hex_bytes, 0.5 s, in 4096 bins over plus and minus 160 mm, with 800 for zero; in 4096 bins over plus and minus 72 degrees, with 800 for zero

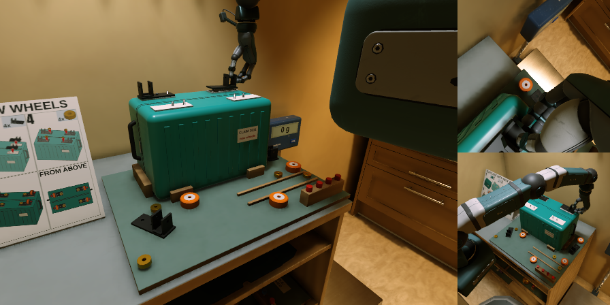R 19 116 866, -49 80 -36, 66 61 45, 9, tips 16 35 124, 21 59 125, 4 58 125. Base. Camera 399, 0 41 91, 100 -1 0

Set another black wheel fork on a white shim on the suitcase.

80681681B800800800E89800800800800800800800800800800800800
